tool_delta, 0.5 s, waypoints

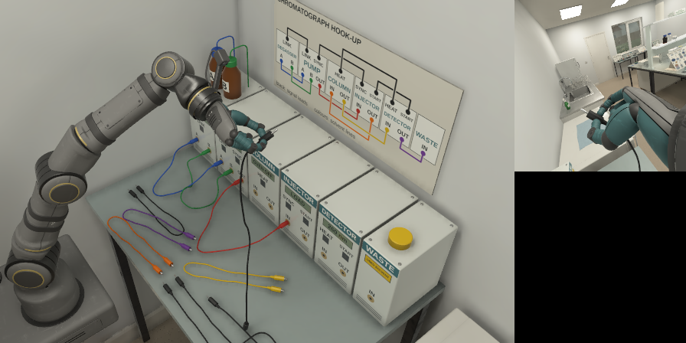R 8 605 719, 89 45 -4, -4 0 -100, 3, tips 16 28 91, 16 48 92, 6 38 52. Base. Camera 1163, -1 68 73, 100 1 0

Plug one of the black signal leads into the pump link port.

R446399507524486490497t501507497i501492496m500500500 B500500500
